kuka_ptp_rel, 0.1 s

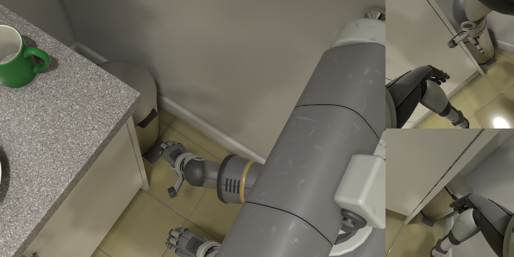R joints 22 -4 -13 72 -39 -38 55, 530 -113 433, -1 -1 -100, 95 -31 0, 81, tips 13 -10 103, 18 89 104, 3 90 105, -11 90 102, -24 88 86. L joints -11 0 -24 112 -36 -42 33, 354 50 543, -2 0 -100, -100 0 2, 81, tips 13 10 103, 18 -89 104, 3 -89 105, -11 -90 102, -24 -88 86. Torso joints 132. Camera 328 168 1667, 16 -31 -94, -83 -55 4

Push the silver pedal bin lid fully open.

R: PTP_REL {A1 0.33, A2 -0.53, A3 0.74, A4 1.45, A5 -0.28, A6 0.33, A7 -0.95}
L: PTP_REL {A1 0.13, A2 -0.70, A3 0.49, A4 0.50, A5 -0.66, A6 1.32, A7 -0.45}
SET_torso({t1 -8.6})
